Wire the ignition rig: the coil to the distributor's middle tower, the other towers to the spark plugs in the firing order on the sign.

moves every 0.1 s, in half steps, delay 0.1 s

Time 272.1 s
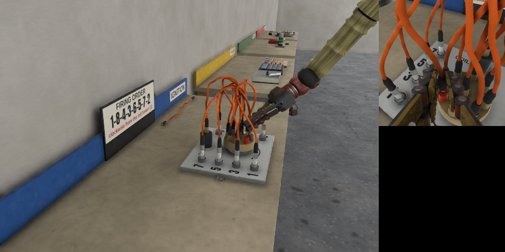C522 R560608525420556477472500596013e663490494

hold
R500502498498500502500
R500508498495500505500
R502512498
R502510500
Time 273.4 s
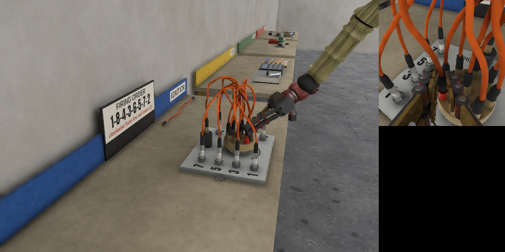C522 R560613525419554475472502596013e662494496

R499518496
R497520496
R497520496500502500500
R497520496
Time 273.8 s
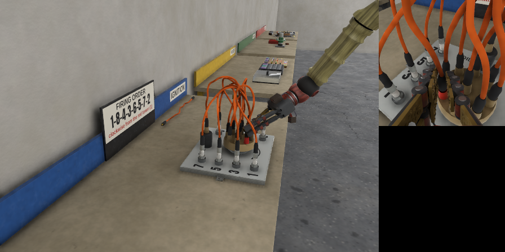C522 R560614525419552475472502596013e661496497

Re455474540
R497516496
R497518496
R497520496
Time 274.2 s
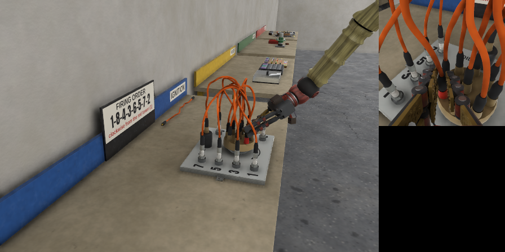C522 R560615525418552475472502596013e661497497

R497522496
R497524496
R497526496
hold
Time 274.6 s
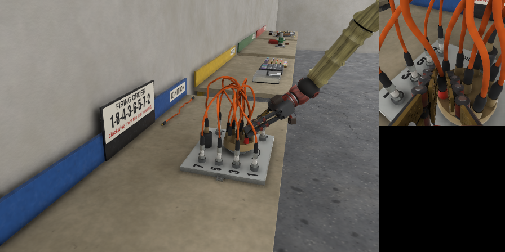C522 R560615525418551475472502596013e661498497

R497524496
R499510496
R499498496
R501494496
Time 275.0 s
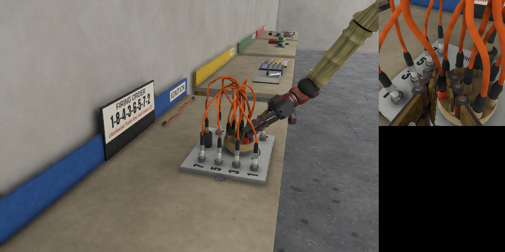C522 R560615525418551475472502596013e661498497

Re455456540
R502494498
Re454462544
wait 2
R502494498500500500514
